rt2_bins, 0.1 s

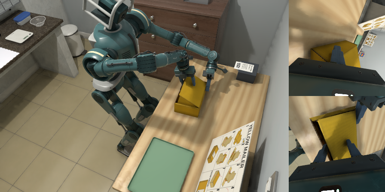R 470 37 126, 28 0 -96, 96 5 28, 60. L 579 87 64, 10 -78 -62, 3 -62 78, 0. Base. Camera 727 -926 1153, -34 57 -75, 90 43 -8

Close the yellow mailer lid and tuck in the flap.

0 126 128 123 129 118 128 118 128 128 128 128 128 128 255 128 128 128
